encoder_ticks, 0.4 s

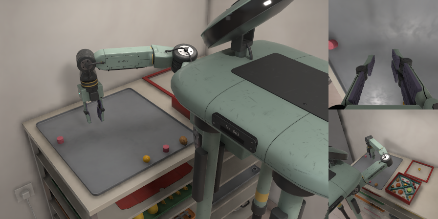R joints 29 106 -85 96 -73 93 75, 706 185 86, -1 0 -100, -12 -99 0, 36. Torso joints 586. Base. Camera -371 615 868, 68 -49 -55, -59 -81 -1
2377,3250,1079,3146,1212,3108,2905,36,586,0,0,2048

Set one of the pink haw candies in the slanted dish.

2184,3226,1041,2971,1176,3111,2719,36,586,0,0,2048
